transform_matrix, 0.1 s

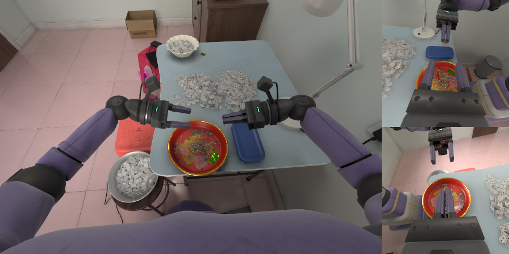R 347 -126 185, 10 94 -33, 99 -11 0, 2. L 356 -11 190, -10 -97 -23, -100 10 0, 40. Camera 116 -6 542, 51 -4 -86, -7 -100 0
right matrix: 0.034 0.994 0.100 0.347 0.327 -0.105 0.939 -0.126 0.944 0.001 -0.329 0.185; gripper: 0.002
left matrix: -0.026 -0.995 -0.095 0.356 -0.224 0.099 -0.969 -0.011 0.974 -0.003 -0.226 0.190; gripper: 0.040

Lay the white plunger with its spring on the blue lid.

right matrix: 0.045 0.995 0.094 0.348 0.470 -0.104 0.877 -0.140 0.882 0.005 -0.472 0.179; gripper: 0.003
left matrix: -0.026 -0.995 -0.096 0.358 -0.224 0.099 -0.970 0.006 0.974 -0.003 -0.225 0.193
